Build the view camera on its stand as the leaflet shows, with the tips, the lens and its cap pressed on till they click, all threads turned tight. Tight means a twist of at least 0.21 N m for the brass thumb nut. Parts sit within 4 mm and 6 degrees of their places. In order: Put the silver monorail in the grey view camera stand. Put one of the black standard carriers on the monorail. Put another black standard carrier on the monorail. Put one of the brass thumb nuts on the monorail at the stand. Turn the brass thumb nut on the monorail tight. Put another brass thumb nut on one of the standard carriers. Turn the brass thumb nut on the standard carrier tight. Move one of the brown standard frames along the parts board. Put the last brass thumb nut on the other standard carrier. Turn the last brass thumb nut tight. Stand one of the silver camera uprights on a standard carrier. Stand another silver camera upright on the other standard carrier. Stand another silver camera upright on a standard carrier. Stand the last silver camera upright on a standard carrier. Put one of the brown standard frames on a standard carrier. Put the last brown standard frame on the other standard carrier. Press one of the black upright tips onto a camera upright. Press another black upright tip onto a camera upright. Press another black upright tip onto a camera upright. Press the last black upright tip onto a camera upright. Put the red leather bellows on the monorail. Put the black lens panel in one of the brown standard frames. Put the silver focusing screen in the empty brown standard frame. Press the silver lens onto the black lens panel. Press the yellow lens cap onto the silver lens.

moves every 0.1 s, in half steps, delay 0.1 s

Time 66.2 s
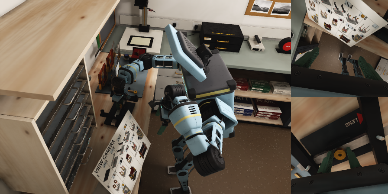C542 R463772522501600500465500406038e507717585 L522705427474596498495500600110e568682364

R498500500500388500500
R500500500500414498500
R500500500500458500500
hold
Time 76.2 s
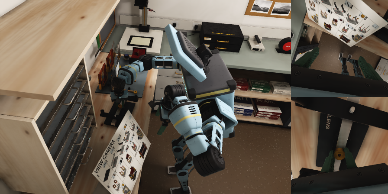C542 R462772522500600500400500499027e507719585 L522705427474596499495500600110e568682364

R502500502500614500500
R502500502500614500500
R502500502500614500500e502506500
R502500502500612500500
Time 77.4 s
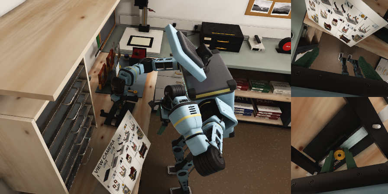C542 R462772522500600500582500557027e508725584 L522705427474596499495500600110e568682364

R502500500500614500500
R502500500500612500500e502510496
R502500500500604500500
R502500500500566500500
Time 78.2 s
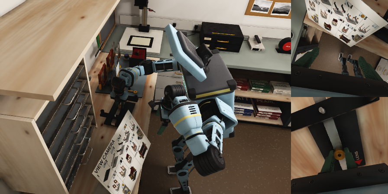C542 R463772522500600500595499468027e509729583 L522705427474596498495500600110e568682364

hold
R500500500
hold
R500500500500492500500
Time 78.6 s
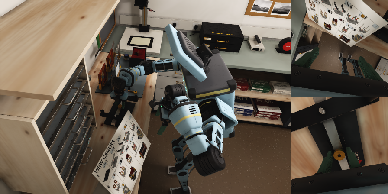C542 R463773522501600500595499468038e509729583 L522705427474596498495500600110e568682364

R500500500500454500500
R500500500500412500500
R500500500500392500500e496482504
R500500500500386500500
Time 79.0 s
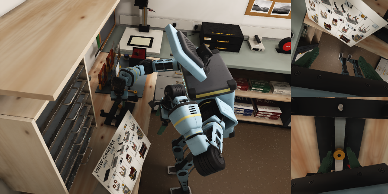C542 R463773522500600500597500523038e508727584 L522705427474596498495500600110e568682364

R498498500500388500500
R500500500500388500500
R500500500500388500500e496484504
R500500500500388500500
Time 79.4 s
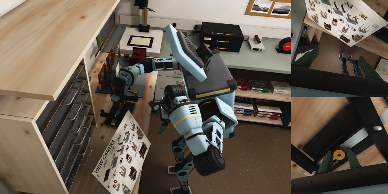C542 R463772522500600500547500588038e508724584 L522705427474596498495500600110e568682364

R500500502500388500500
R500500500500390498500
R500500500500388500500
R500500500500388500500e498486502
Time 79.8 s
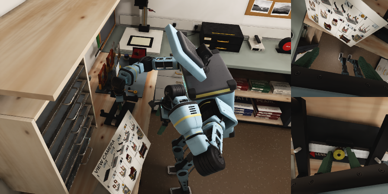C542 R463772522500600500465501594038e507722585 L522705427474596498495500600110e568682364

R500500500500388500500
R500498500500388500500
R500500500500388500500
R500500500500388500500e498488502
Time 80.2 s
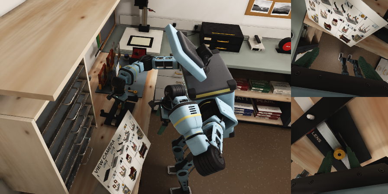C542 R463772522501600500407501536038e507720585 L522705427474596498495500600110e568682364

R500500500500388500500
R500500500500388500500
R500500500500388500500
R500500500500388500500e498488500
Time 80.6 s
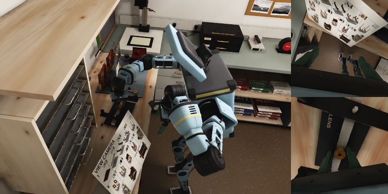C542 R463772522501600500407501463038e507719585 L522705427474596498495500600110e568682364

R500500500500388500500
R500500500500390500500
R500502500500390500500
R500500500500388500500
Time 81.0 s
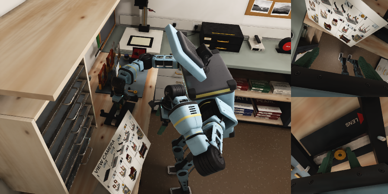C542 R463772522501600500465500406038e507717585 L522705427474596498495500600110e568682364

R500498500500388500500e498490502
R500498500500396500500
R500500500500434500500
hold
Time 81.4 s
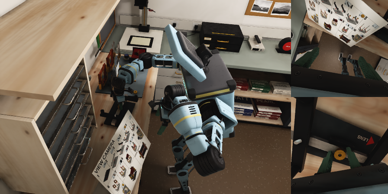C542 R463772522500600500544500410038e506716585 L522705427474596498495500600110e568682364

hold
R500500500500500500500
hold
R500500500500500500493
hold
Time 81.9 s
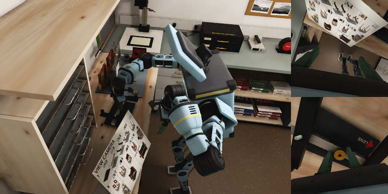C542 R463772522500600500545500411031e506716585 L522705427474596498495500600110e568682364

R500500500500500500493
hold
R500500500500500500493
hold
R500500500500508500500
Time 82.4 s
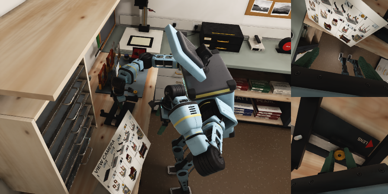C542 R463772522500600500545500411027e506716585 L522705427474596498495500600110e568682364

R500500500500548500500
R500500502500590500500e500500500
R498500502500608500500
R498500502500610500500
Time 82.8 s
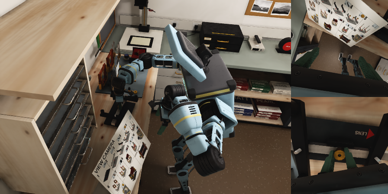C542 R463772522500600500491500400027e506716585 L522705427474596499495500600110e568682364

R498500502500612500500
R500500502500614500500e502502500
R500500502500612500500
R500500504500612500500
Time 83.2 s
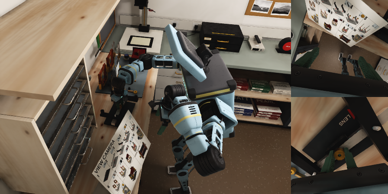C542 R463772522501600500426500432027e507717585 L522705427474596499495500600110e568682364

R500500504500612500500
R500500504500612500500e500504502
R500500504500612500500
R502500504500612500500
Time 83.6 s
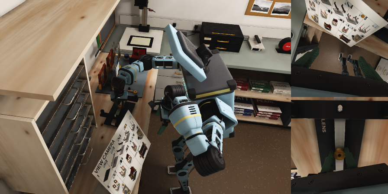C542 R462772522501600500402501521027e507719585 L522705427474596499495500600110e568682364

R502500504502612500500
R502500504502612500500e502506500
R502500504502612500500
R502500504502612500500
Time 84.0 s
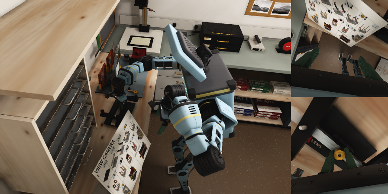C542 R462772522501600499451501587027e507721584 L522705427474596499495500600110e568682364

R504500502502612500500e502508500
R504500502502612500500
R504500502502612500500
R504500502500612500500e500510498
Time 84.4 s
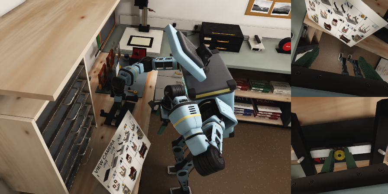C542 R462773522500600500533500594027e508724584 L522705427474596498495500600110e568682364

R504500500500610500500
R504500500500612500500
R502500500500612500500e502510496
R502500500500612498500
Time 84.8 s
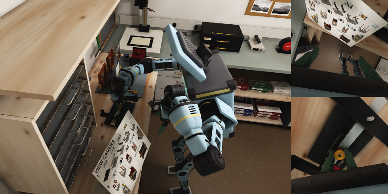C542 R462773522500600500592500538027e508726584 L522705427474596498495500600110e568682364

R502500500500612500500
R502500500500604500500
R502500500500566500500e500506498
hold
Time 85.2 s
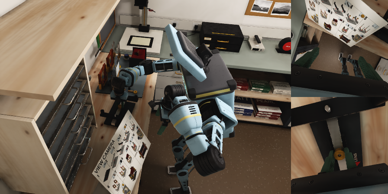C542 R463773522500600500595500470027e509729583 L522705427474596498495500600110e568682364

hold
hold
R500500500500500500511
hold
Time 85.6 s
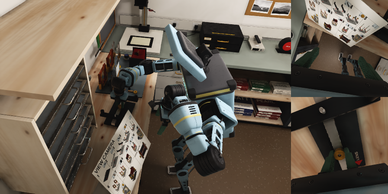C542 R463773523500600500595500469034e509728583 L522705427474596498495500600110e568682364

hold
hold
R500500500500474500500
R500500500500430500500
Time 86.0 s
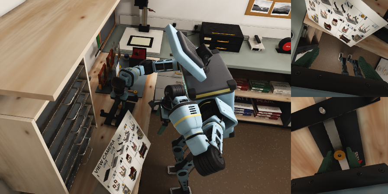C542 R463773522500600500597500476038e509728583 L522705427474596498495500600110e568682364

R500500500500400500500
R500500500500390500500e496482504
R500500500500388500500
R500498500500388500500
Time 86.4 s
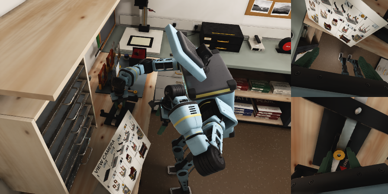C542 R463773522500600500590500543038e508726584 L522705427474596498495500600110e568682364

R500500500500388498500
R498500500500388500500
R500500500500388500500e496484504
R500500502500388500500
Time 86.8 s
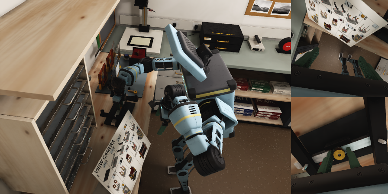C542 R463773522500600500517500599038e507723584 L522705427474596498495500600110e568682364

R500500500500388500500
R500500500500390500500
R500500500500388500500e498486500
R500500500500388500500
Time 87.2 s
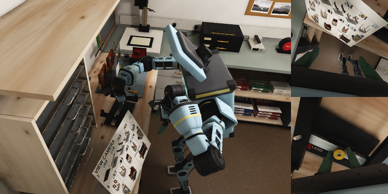C542 R463773522500600500446500584038e507722585 L522705427474596498495500600110e568682364

R500498500500388500500
R500502500500388500500
R500500500500388500500
R500500500500388500500e498486500
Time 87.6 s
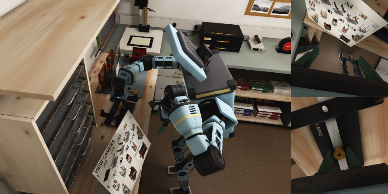C542 R463773522500600500401500516038e507720585 L522705427474596498495500600110e568682364

R500500500500388500500
R500498500500388500500
R500500500500388500500
R500500500500388500500
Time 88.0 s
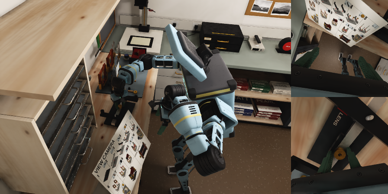C542 R462772522501600500430500429038e507718585 L522705427474596498495500600110e568682364

R500500500500388500500e498490502
R500500498500390500500
R500500500500388500500
R500498500500388500500
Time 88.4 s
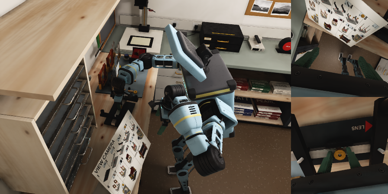C542 R463773522501600500507500400038e506716585 L522705427474596498495500600110e568682364

R500500500500412500500e500492502
R500500500500458500500
hold
hold
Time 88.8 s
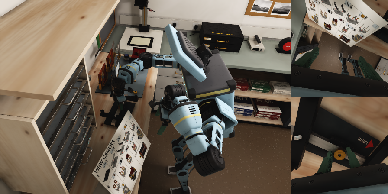C542 R463772522500600500545500411038e506715585 L522705427474596498495500600110e568682364

R500500500500500500493
hold
R500500500500502500493
hold
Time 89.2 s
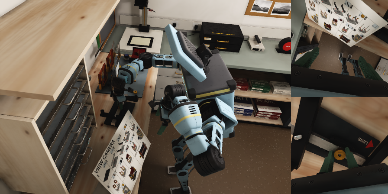C542 R463772522501600500545500411028e506715585 L522705427474596498495500600110e568682364

R500500500500500500493
hold
R500500500500508500500
R500500500500546500500
